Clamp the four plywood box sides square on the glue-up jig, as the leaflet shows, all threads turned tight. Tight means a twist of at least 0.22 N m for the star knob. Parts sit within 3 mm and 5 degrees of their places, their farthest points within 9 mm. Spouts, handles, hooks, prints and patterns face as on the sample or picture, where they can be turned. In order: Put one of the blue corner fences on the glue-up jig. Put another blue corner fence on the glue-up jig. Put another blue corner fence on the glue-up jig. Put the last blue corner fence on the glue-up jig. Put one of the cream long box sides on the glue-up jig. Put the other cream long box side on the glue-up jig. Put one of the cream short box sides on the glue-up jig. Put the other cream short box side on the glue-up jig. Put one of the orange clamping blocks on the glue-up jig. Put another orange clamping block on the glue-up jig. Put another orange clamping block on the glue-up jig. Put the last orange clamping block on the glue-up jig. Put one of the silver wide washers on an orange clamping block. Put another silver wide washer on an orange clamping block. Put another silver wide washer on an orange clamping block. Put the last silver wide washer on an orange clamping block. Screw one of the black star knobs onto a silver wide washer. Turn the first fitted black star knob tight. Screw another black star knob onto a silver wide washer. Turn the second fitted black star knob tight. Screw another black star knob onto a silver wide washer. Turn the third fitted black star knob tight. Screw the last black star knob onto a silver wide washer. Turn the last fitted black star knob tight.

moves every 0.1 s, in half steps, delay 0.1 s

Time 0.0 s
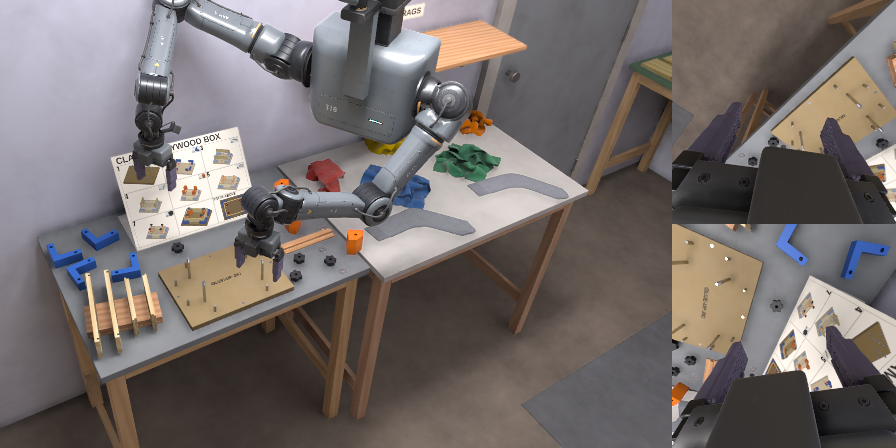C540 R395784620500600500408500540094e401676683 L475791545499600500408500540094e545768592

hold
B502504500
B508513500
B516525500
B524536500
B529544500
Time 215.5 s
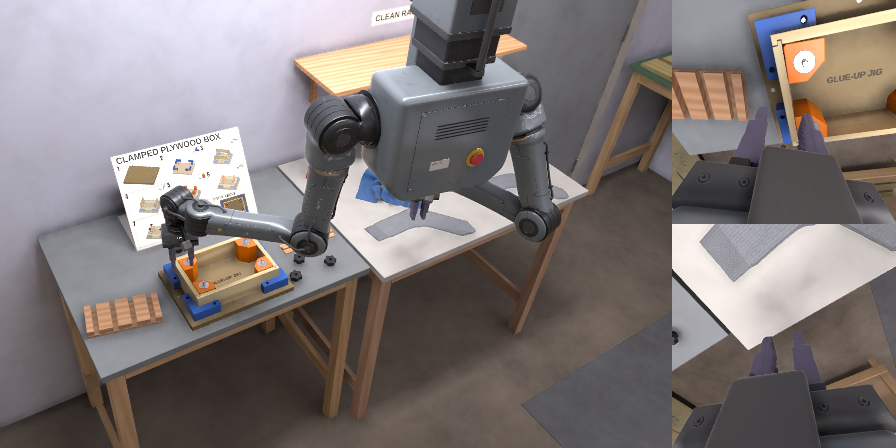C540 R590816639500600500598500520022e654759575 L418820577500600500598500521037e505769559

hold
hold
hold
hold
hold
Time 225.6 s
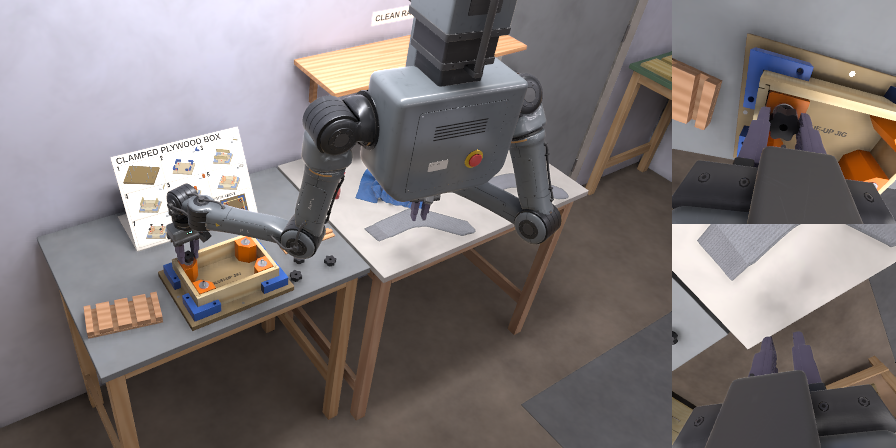C540 R590816640500600500598500520022e654760576 L419830592500600500590500543033e501769558

L499504502499622502500
L499504502500620500500
L499504502500620500500e463492495
L499504502500622500500
L500504500500622500500
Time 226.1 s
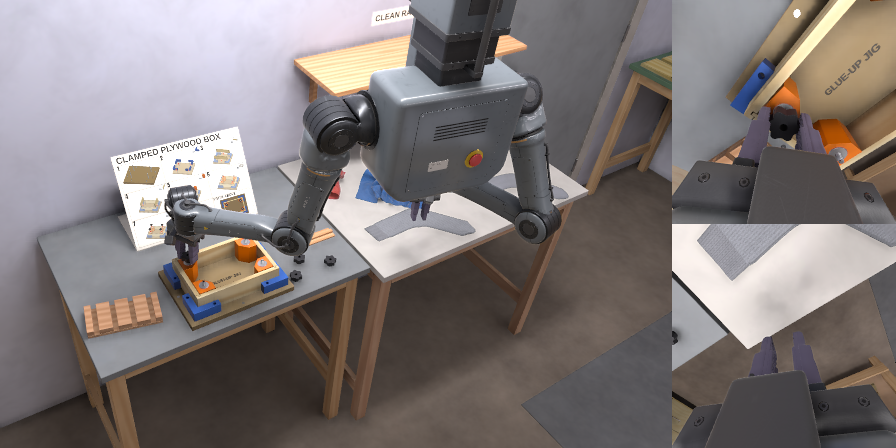C540 R590816640500600500598500520022e654760576 L419830592500600500584500446033e495768558

L500504500500620500500e480496489
L500504500500620500500e495500491
L500504500500622500500e498500493
L502504501500622500500e498502493
L502506501500612500514e498500493
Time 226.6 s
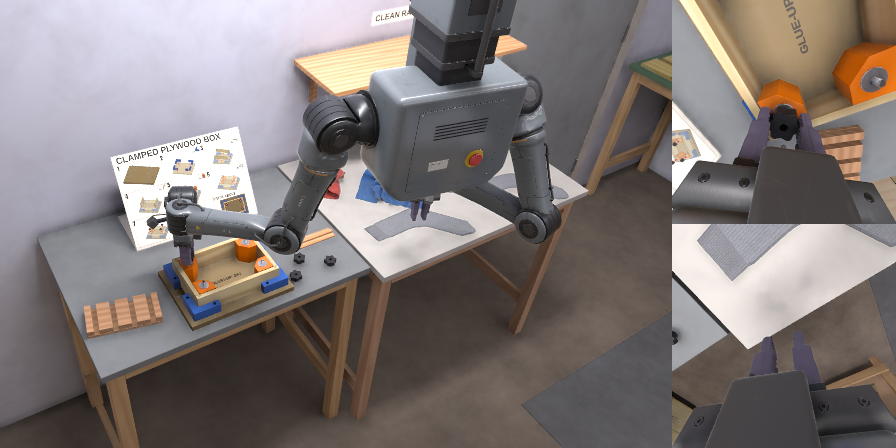C540 R590816640500600500598500520022e654759576 L419830592500600500488500401033e491766557

L500504500500572500500
hold
hold
hold
hold
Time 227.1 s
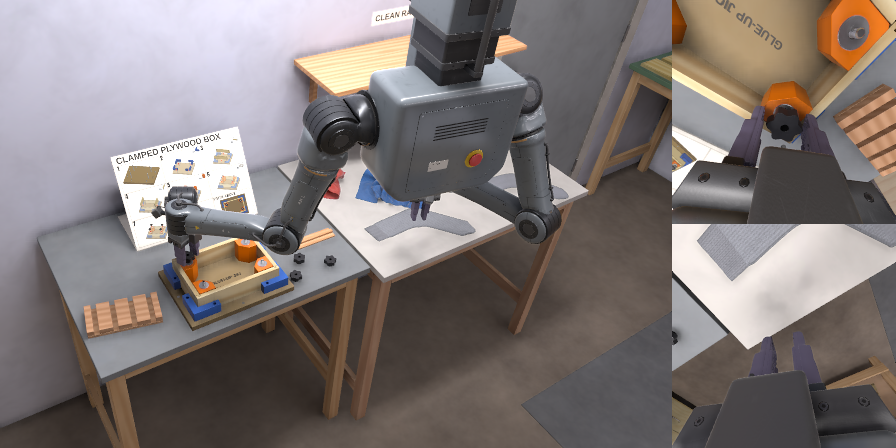C540 R590816640500600500598500520022e654759576 L419830592500600500448500414047e490766557

L500500500
hold
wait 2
L500500500500452500500
L500500500500402500500
L503500500500384500500
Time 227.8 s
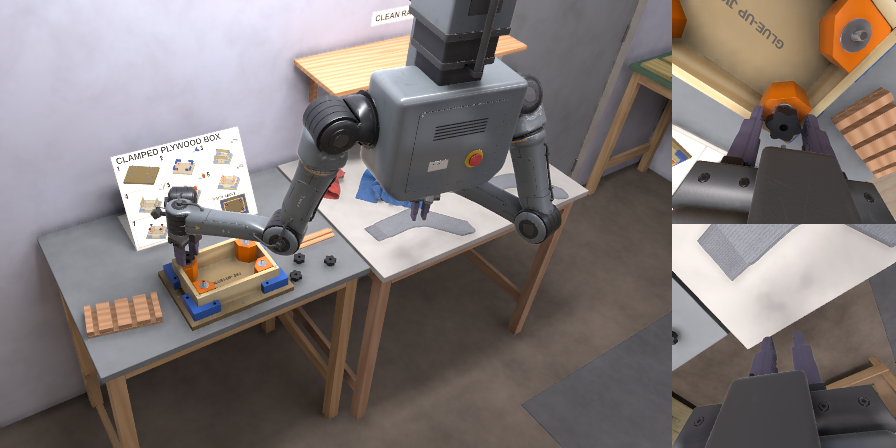C540 R590816640500600500598500520022e654759576 L419830592500600500461500408047e491767557

L501498498500382500500
L500498500499382502500
L499498502499384502500
L500500500500384500500
L500500500500384500500
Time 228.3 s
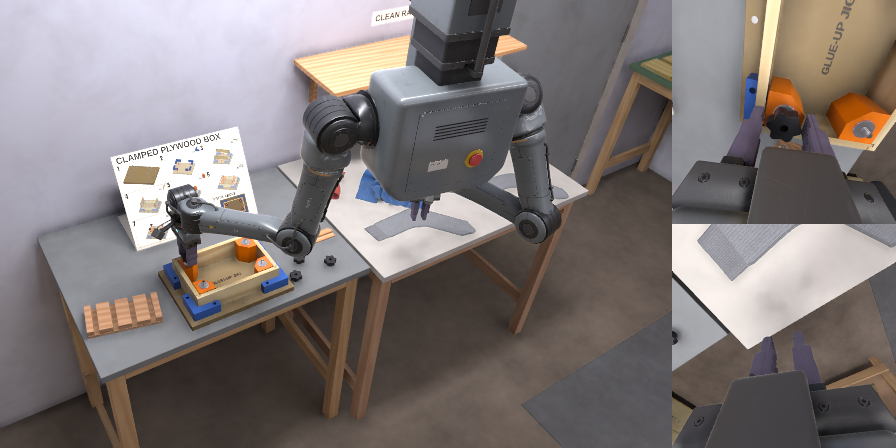C540 R590816640500600500598500520022e654759576 L419830592500600500566500425047e499768558

L500498500499382502500
L500500500499382502500
L500502500500384500500
L500500500500384500500
L500498500500382500500
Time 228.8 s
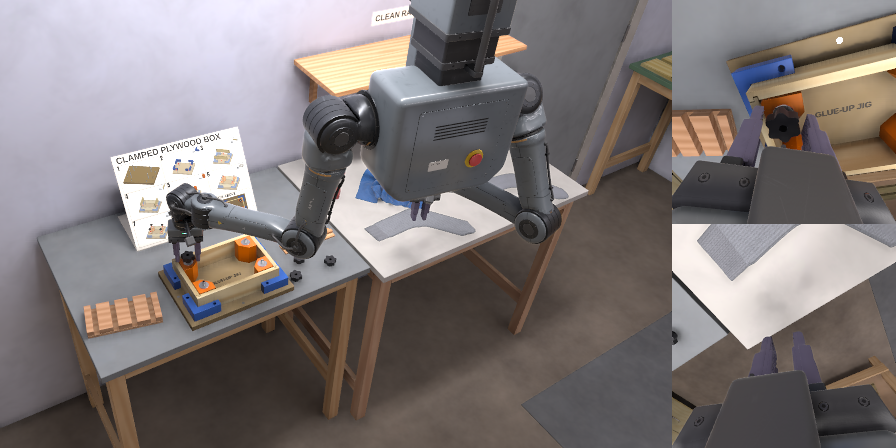C540 R590816640500600500598500520022e654759576 L419830592500600500593500537047e502769557

L498500499500382500500
L498500499500384500500
L500500500499384502500
L500500500500384500500
L500500500500384500500
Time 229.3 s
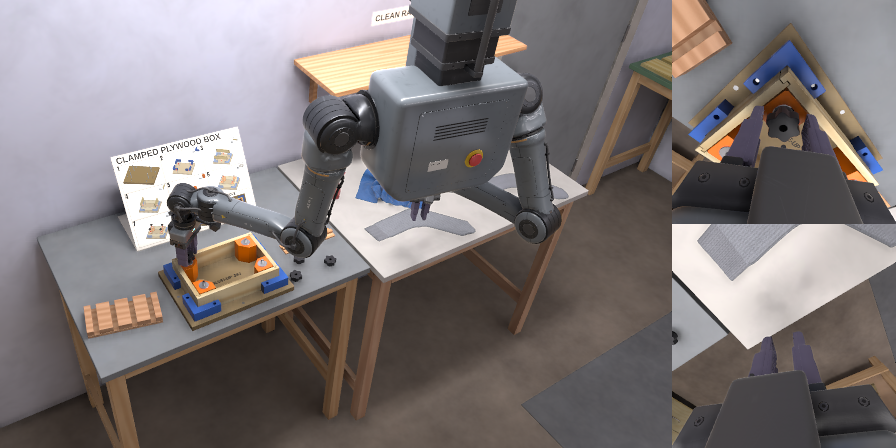C540 R590816640500600500598500520022e654759576 L419830592500600500507500600047e501769558

L500500500500382500500
L498500499500382500500
L500500500500384500500e474494523
L500500500500384500500
L502500501500384500500
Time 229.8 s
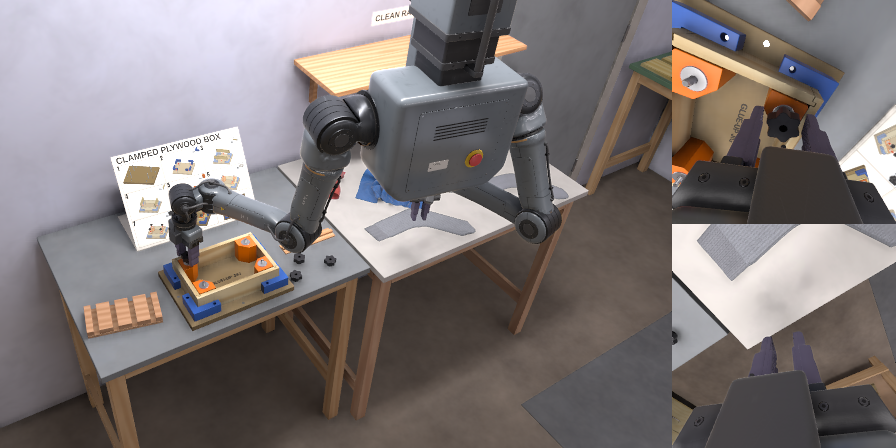C540 R590816640500600500598500520022e654759576 L419830592500600500419499558047e497768562

L501500498498382499500e486496511
L500500500498384499500e494498498
L500500497500384500500e498500499
L500500500500382500500e500500503
L500500503500390500460e501500498
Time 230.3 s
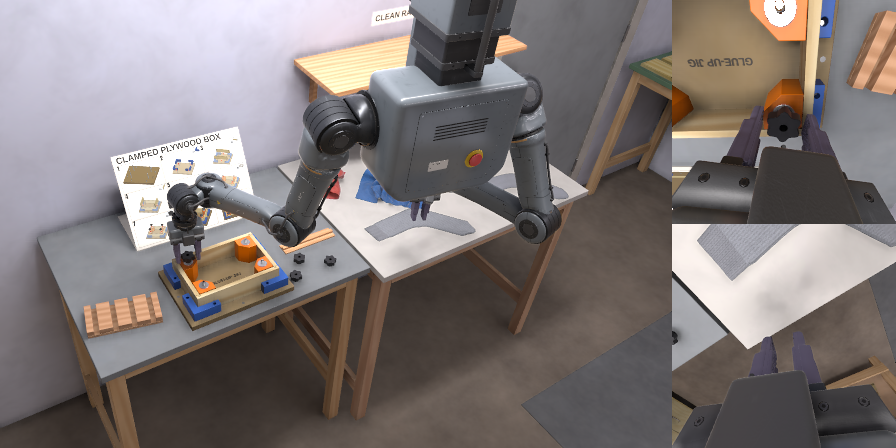C540 R590816640500600500598500520022e654759576 L419830592500600500412500453047e494767565

L500500500500432500460
L500500500500476500460
hold
L500500500500500500467
hold
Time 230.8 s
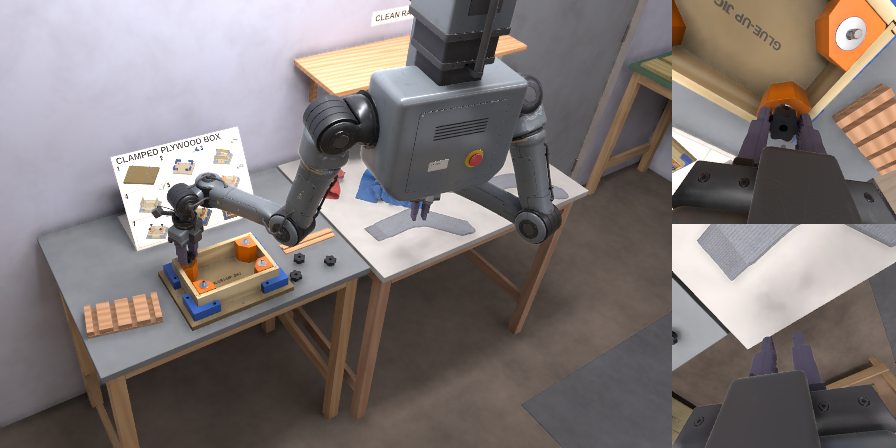C540 R590816640500600500598500520022e654759576 L419830592500600500448500415033e494767565

hold
hold
L500500500500550500500
L500500500500600500500
L500500500500618500500
L500500500500620500500
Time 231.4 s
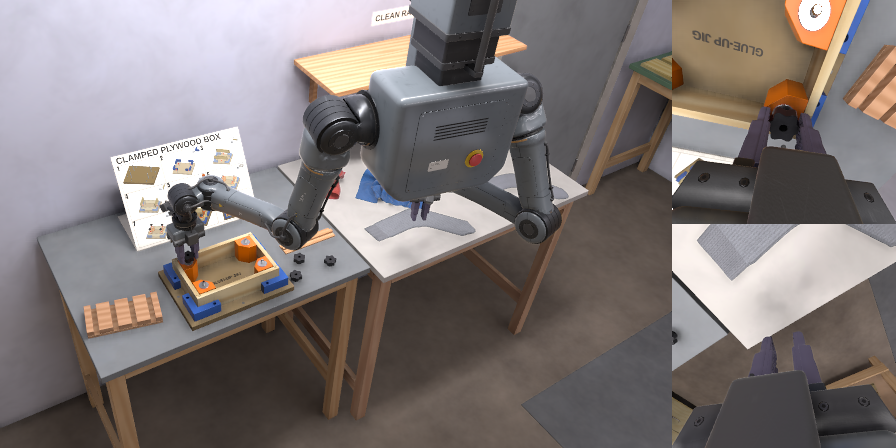C540 R590816640500600500598500520022e654759576 L419830592500600500409500458033e497768562

L500500500500618500500
L500500500500618500500
L500500500500618500500
L500500500500616500500
L500500500500616500500
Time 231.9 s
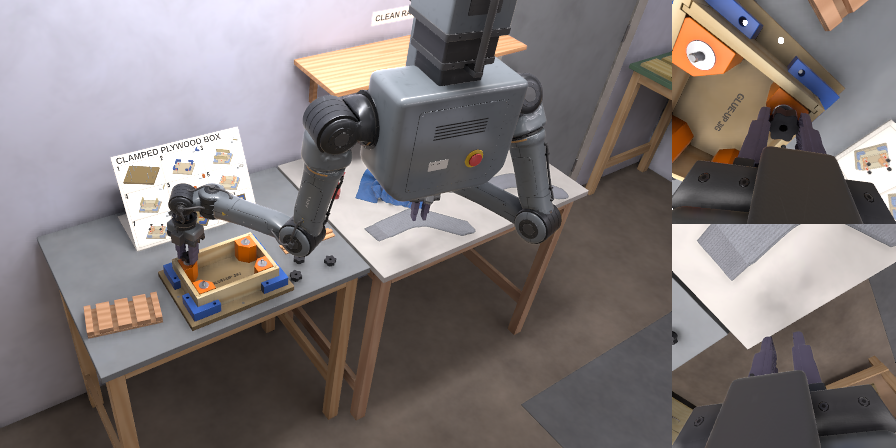C540 R590816640500600500598500520022e654759576 L419830592500600500417500555033e501769559

L500500500500618500500
L500500500500618500500
L499500502499618502500
L499500502499616502500
L500500500500616500500
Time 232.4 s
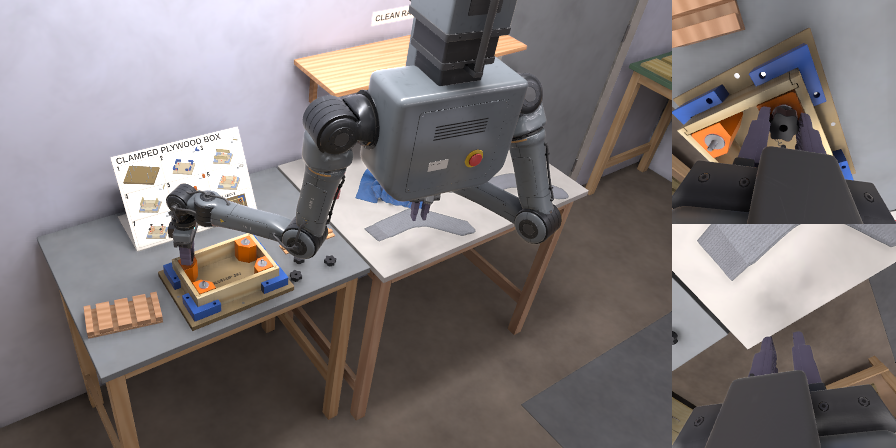C540 R590816640500600500598500520022e654759576 L419830592500600500525500597033e502769557

L500500500500618500500
L500500500499618502500
L499500502499616502500
L499500502500616500500
L500500500500618500500
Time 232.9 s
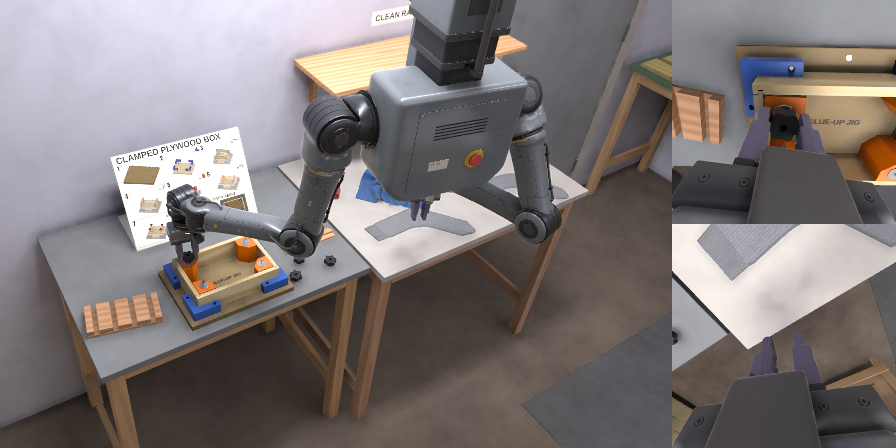C540 R590816640500600500598500520022e654759576 L419830592501600500598499520033e499768558

L500500500499618502500
L500500500500616500500e466494498
L500500500500616500500
L500500500500618500500
L500500500500618500500e484498495
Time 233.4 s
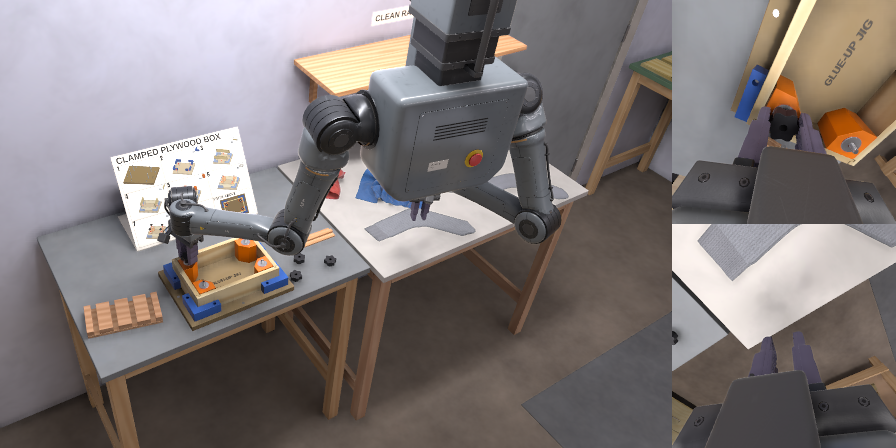C540 R590816640500600500598500520022e654759576 L419830592500600500561500420033e491767557

L500500500500618500500e500502497
L500500500500616500500e500502500
L500500500500618500500e500502500
L500500500500610500514e501500498
L500500500500568500500
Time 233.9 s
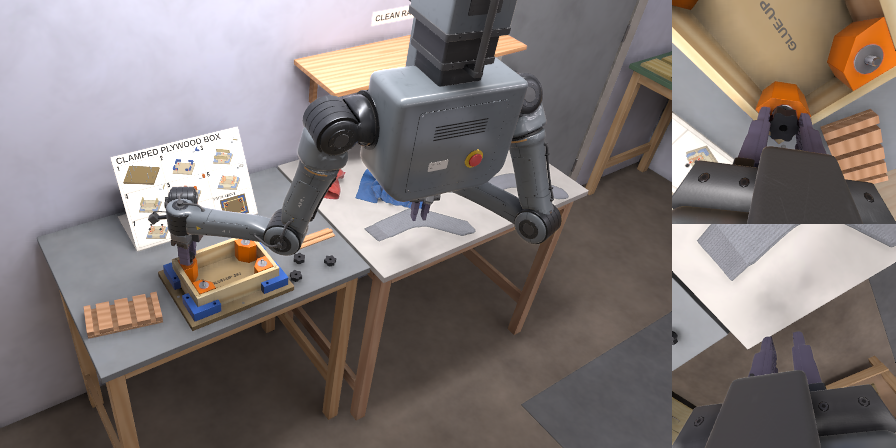C540 R590816640500600500598500520022e654760576 L419830592500600500465500406033e491767557

hold
L500500500500504500500
hold
hold
hold
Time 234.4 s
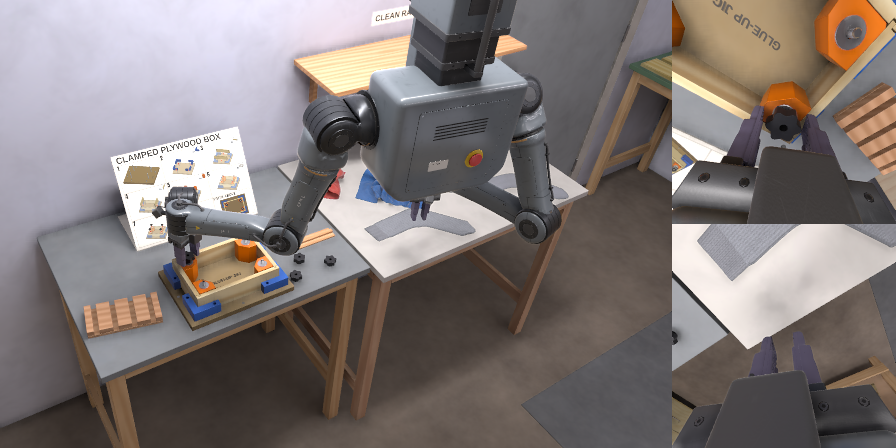C540 R590816640500600500598500520022e654759576 L419830592500600500447500415047e490766557

hold
L500500500500450500500
L502500501500400500500
L502500501500384500500
L499500502502382501500
L499500502502382501500
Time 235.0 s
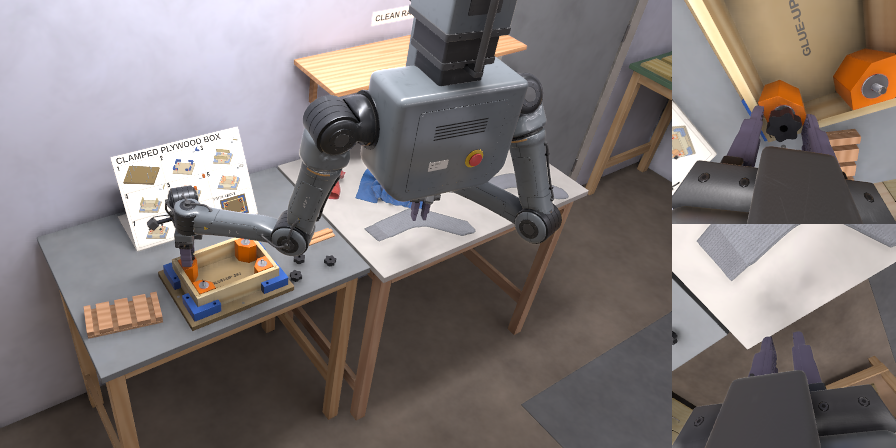C540 R590816640500600500598500520022e654759576 L419830592500600500527500404047e497768558

L500500500500384500500
L500500500500384500500
L500500500500384500500
L500500500500382500500
L500500500498382499500
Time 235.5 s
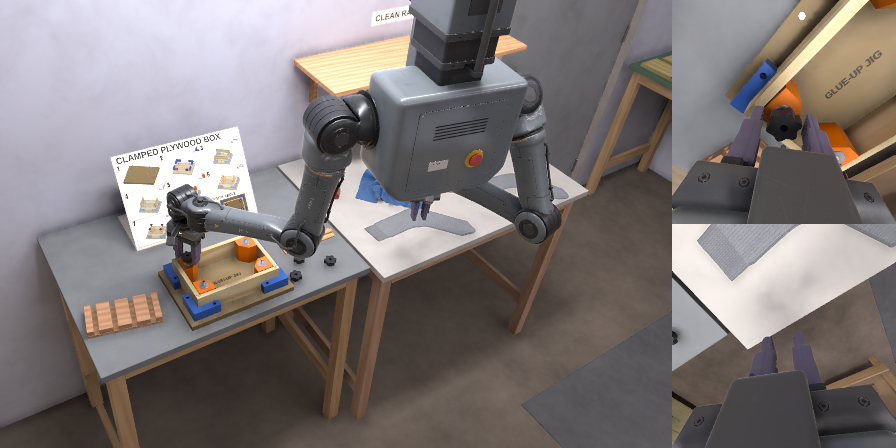C540 R590816640500600500598500520022e654759576 L419830593500600501598500483047e502769558

L498500499498384499500
L498500499499384502500
L500500500499384502500
L500500500500384500500
L500500500500382500500
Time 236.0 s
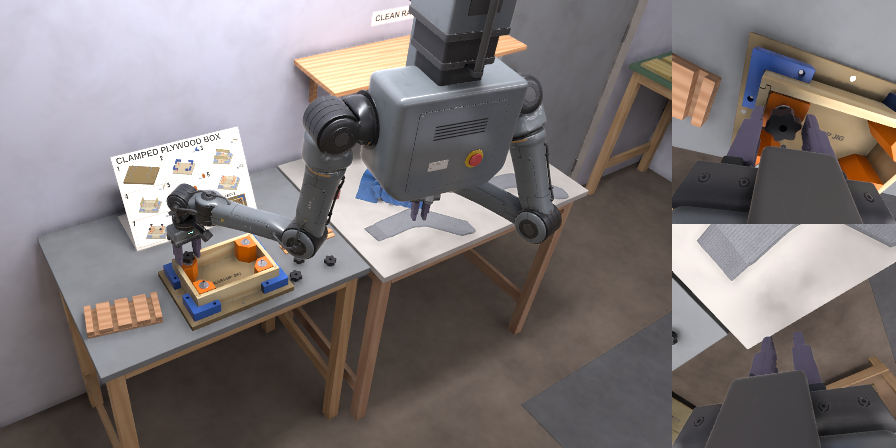C540 R590816640500600500598500520022e654759576 L419830592500600500559500581047e502769557

L500500500500382500500
L500500500500384500500
L500500500500384500500
L500500500500384500500
L498500499500382500500
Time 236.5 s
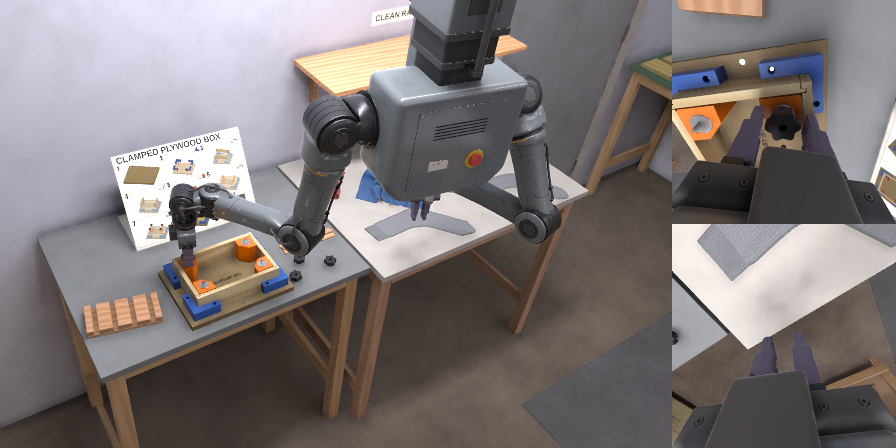C540 R590816640500600500598500520022e654759576 L419830592500600500463500593047e500768559

L498500499500382500500
L500500500500382500500e474492525
L502500501500384500500
L500498500500384500500e486494514
L501500498498384499500e494498501
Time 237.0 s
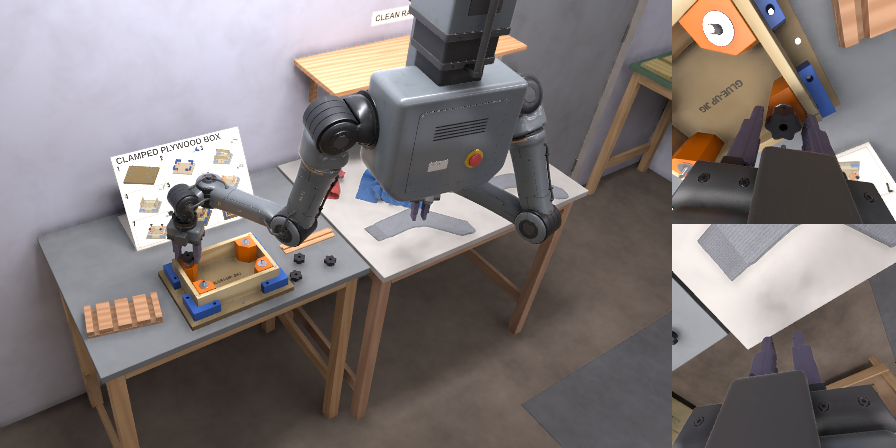C540 R590816640500600500598500520022e654760576 L419830593499600501400499507047e495767566

L503502497498384499500e497500497
L500500500500382500500e499500502
L499498502500390500460e500500500
L500500500500432500460
L500500500500476500460
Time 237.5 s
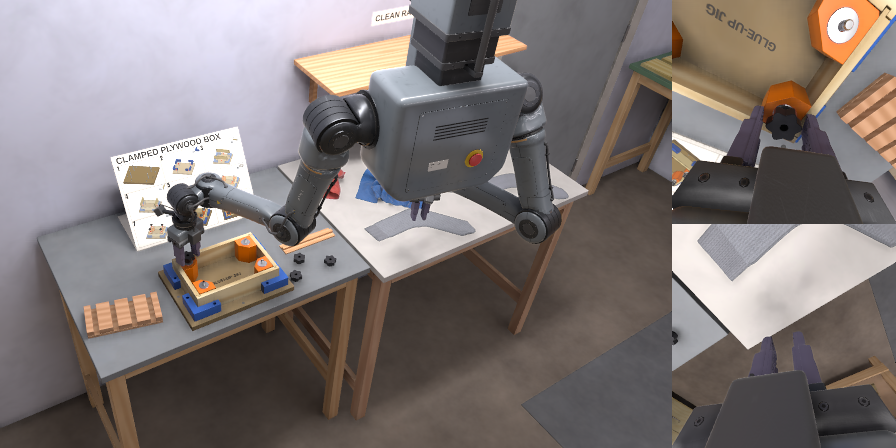C540 R590816640500600500598500520022e654759576 L419830592500600500446500416047e494766566

hold
L500500500500500500460
L502500501500502500467
hold
hold
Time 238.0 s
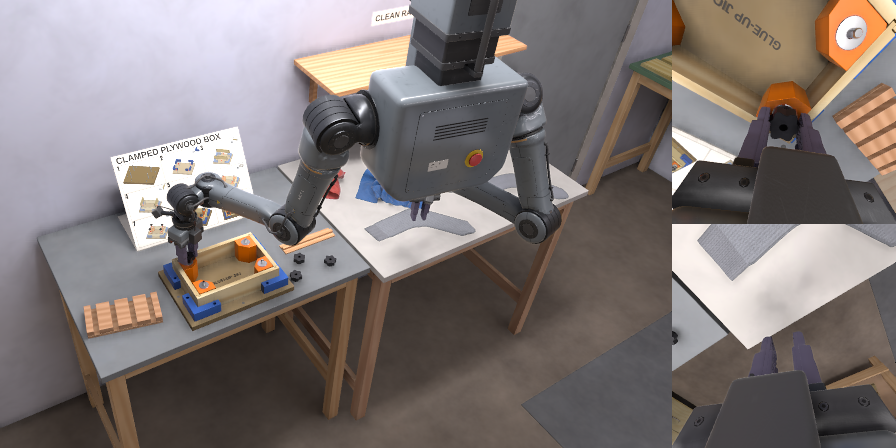C540 R590816640500600500598500520022e654759576 L419830592500600500448500415033e494766566

L500500500500550500500
L500500500500600500500
L500500500500616500500
L500500500500618500500
L500500500500620500500
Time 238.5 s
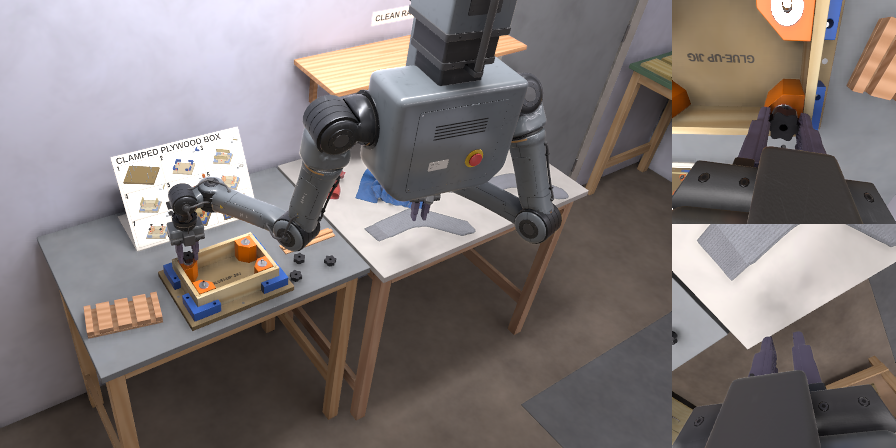C540 R590816640500600500598500520022e654759576 L419830592500600500405500469033e497767562

L500500500500618500500
L500500500500618500500
L500500500500618500500
L500500500500618500500
L500500500500616500500
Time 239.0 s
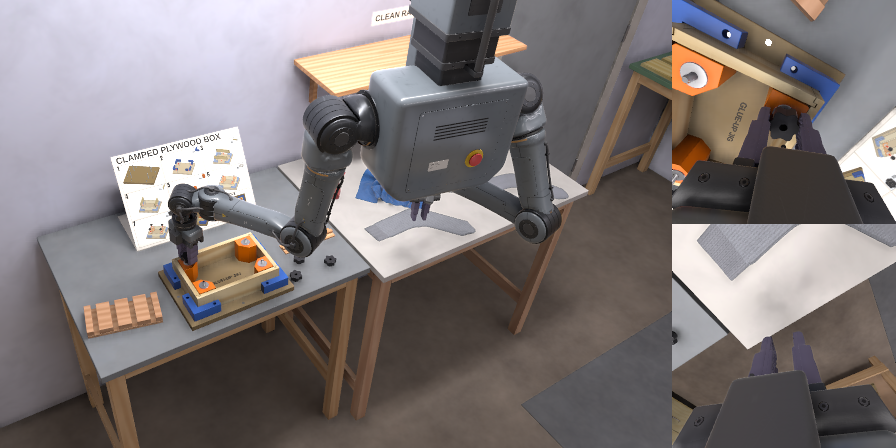C540 R590816640500600500598500520022e654759576 L419830592500600500440500580033e502769558

L500500500500616500500
L499500502499618502500
L499500502499618502500
L499500502499616502500
L499500502499618502500
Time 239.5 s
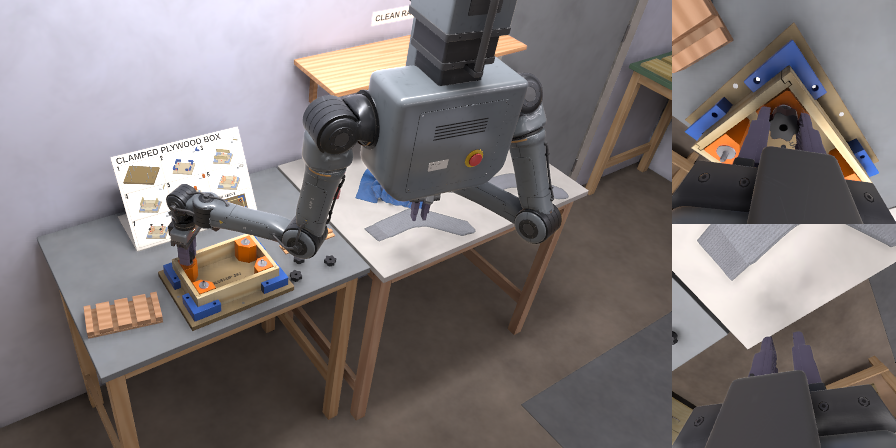C540 R590816640500600500598500520022e654759576 L419830592500600500535500594033e503769557

L499500502499618502500
L499500502499618502500
L499500502500616500500
L499500502500616500500
L499500502500618500500e470496499
